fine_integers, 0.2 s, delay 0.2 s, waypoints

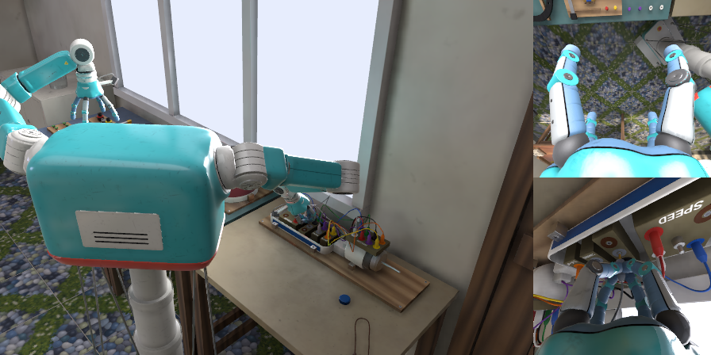R 421 -464 92, 24 -45 -86, 84 -34 41, 4, tips 0 -6 120, 6 0 121, 0 11 123, -14 0 123. L 406 259 474, 1 0 -100, 0 -100 0, 126, tips 0 73 123, 73 0 123, 0 -73 123, -73 0 123. Base. Camera -930 -368 1046, 86 4 -50, 5 -100 2
42086,-46447,9210,22114,13804,-458,365,0,-639,12028,560,0,12119,0,1066,12339,-1368,0,12267,40640,25913,47397,31411,-10,81,12610,0,7273,12312,7280,0,12308,0,-7278,12309,-7280,0,12308,0,0,0

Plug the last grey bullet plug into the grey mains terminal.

42052,-46459,8448,22061,13821,-431,0,0,1356,10525,-2439,0,9322,0,-2628,9141,2229,0,9369,40638,25913,47402,31414,-2,-33,12610,0,7273,12311,7280,0,12308,0,-7278,12309,-7280,0,12308,-1,-4,0
